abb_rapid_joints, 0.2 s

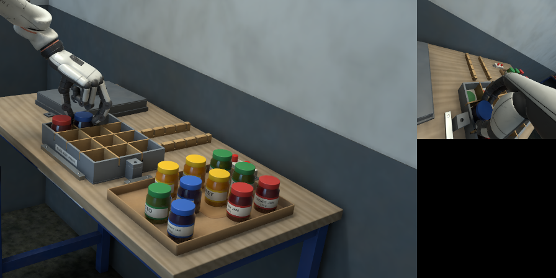R joints -36 0 122 -64 63 81, 521 183 83, 3 -2 -100, 83 -56 3, 53, tips 21 29 176, 34 103 178, 9 103 178, -14 58 84, -31 57 76. Torso joints 401. Base. Camera 9 -1335 690, 49 79 -38, 87 -48 12
MoveAbsJ [-36.3,0.4,121.7,-64.2,62.5,81.2], vmax, fine, tool0;
g_MoveTo 53.3;
Set_thumb [20.8,28.6,176.1];
Set_index [34.2,103.0,177.7];
Set_middle [9.1,103.5,177.8];
Set_ring [-13.8,57.8,84.5];
Set_little [-31.0,57.3,76.0];
Set_torso [401.0];
Set_base [0.0,0.0,0.0];

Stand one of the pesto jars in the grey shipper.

g_MoveTo 53.7;
Set_thumb [21.0,28.2,176.2];
Set_index [34.2,103.4,177.6];
Set_middle [9.1,103.7,177.8];
Set_ring [-13.8,58.3,87.5];
Set_little [-30.3,56.1,80.2];
Set_base [0.0,0.1,0.0];
